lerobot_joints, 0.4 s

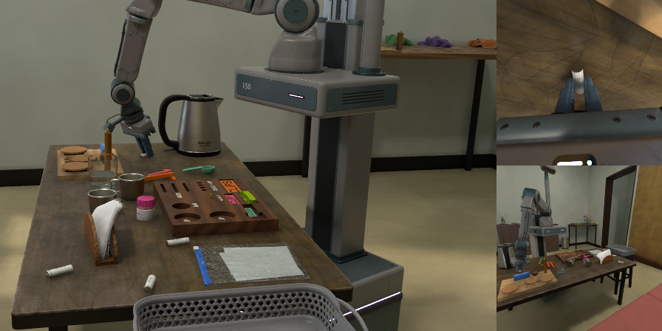R joints 48 74 -9 89 -23 32 -37, 273 -428 23, -40 -5 -91, 12 -99 0, 13. Torso joints 439. Base. Camera 1274 1296 512, -61 -75 -26, -78 63 4
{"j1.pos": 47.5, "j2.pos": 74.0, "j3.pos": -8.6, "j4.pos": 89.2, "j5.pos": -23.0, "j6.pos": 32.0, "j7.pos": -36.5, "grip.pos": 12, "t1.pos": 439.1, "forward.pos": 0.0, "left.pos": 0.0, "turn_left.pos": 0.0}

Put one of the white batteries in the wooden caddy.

{"j1.pos": 49.9, "j2.pos": 72.1, "j3.pos": -6.1, "j4.pos": 87.0, "j5.pos": -9.4, "j6.pos": 41.6, "j7.pos": -23.4, "grip.pos": 6, "t1.pos": 439.0, "forward.pos": 0.0, "left.pos": 0.0, "turn_left.pos": 0.0}
